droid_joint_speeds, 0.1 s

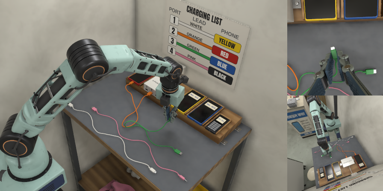R joints 46 37 34 93 -18 49 -20, 567 -185 938, 17 5 -98, 21 -98 -1, 11. Torso joints 326. Base. Camera -196 -740 1843, 56 52 -65, 69 -72 2

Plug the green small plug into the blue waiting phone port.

[-0.03, 0.14, -0.26, -0.23, 0.04, -0.05, 0.38, 1.00, 0.000, 0.000, 0.000, 0.00]
